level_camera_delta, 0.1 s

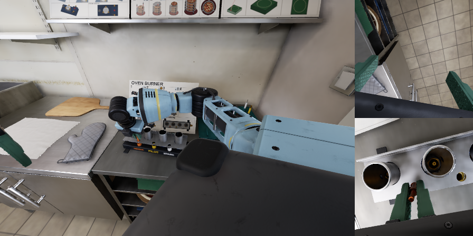R -196 443 458, 6 95 31, 98 1 -20, 10. L -314 197 95, 0 100 0, -57 0 -82, 110. Base. Head -55 36. Camera 537, 0 59 81, 100 0 0

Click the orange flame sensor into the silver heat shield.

R500509500499500500490 L499500501 B500500500 E501500
